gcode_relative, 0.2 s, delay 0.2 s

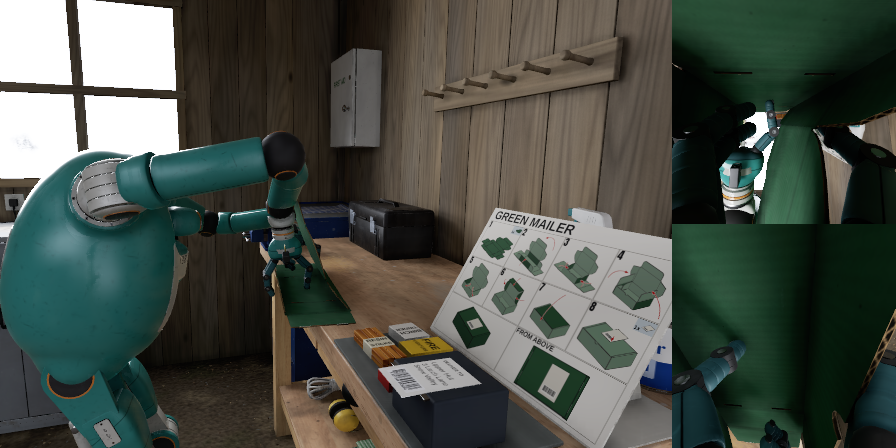R 422 -16 12, 12 10 -99, -99 11 -11, 81, tips 0 -49 145, 12 49 147, -12 50 147. L 492 99 52, 6 -87 -50, 100 2 10, 61, tips 0 42 146, 12 -37 147, -12 -37 146. Base. Camera 186 -1156 375, 31 94 -16, 95 -31 1

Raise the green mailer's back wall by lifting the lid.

T1 G91 G1 X0.0 Y0.0 Z0.0 A0.0 B0.0 C0.0 S64.1
T1 M100 (middle) 0.0 -1.2 -0.5
T2 G91 G1 X23.7 Y3.9 Z0.3 A-0.2 B6.5 C3.5 S39.8
T2 M100 (thumb) 0.0 -16.5 -2.3
T2 M100 (index) 0.0 1.1 -1.9
T2 M100 (middle) 0.0 0.2 -1.9
